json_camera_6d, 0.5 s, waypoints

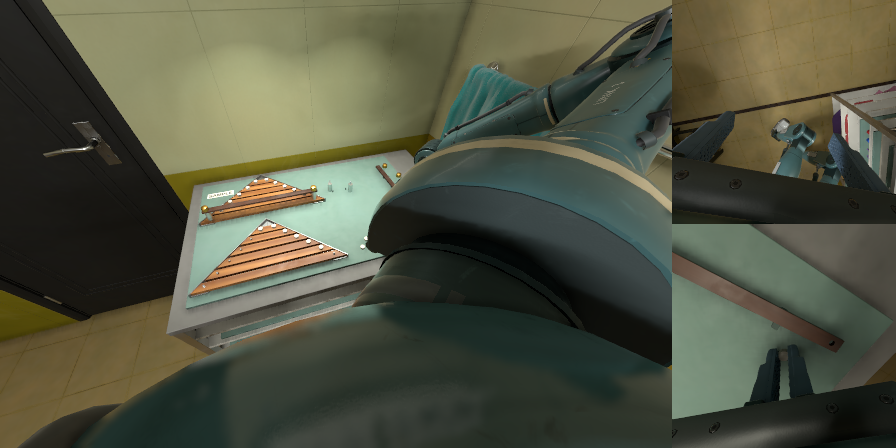R 213 -10 653, 0 67 74, 86 38 -34, 11. L -486 360 35, -1 66 75, 13 -74 66, 110. Base. Head -51 48. Camera 503, 0 -67 -75
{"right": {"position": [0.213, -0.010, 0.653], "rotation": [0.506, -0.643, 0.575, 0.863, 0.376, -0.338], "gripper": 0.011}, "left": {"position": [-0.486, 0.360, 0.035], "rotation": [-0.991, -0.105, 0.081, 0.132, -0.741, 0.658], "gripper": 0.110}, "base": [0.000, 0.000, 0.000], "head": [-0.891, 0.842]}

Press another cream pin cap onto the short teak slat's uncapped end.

{"right": {"position": [0.183, -0.032, 0.621], "rotation": [0.505, -0.643, 0.575, 0.863, 0.376, -0.338], "gripper": 0.000}, "left": {"position": [-0.486, 0.360, 0.035], "rotation": [-0.991, -0.105, 0.081, 0.132, -0.741, 0.658], "gripper": 0.110}, "base": [0.000, 0.000, 0.000], "head": [-0.891, 0.842]}
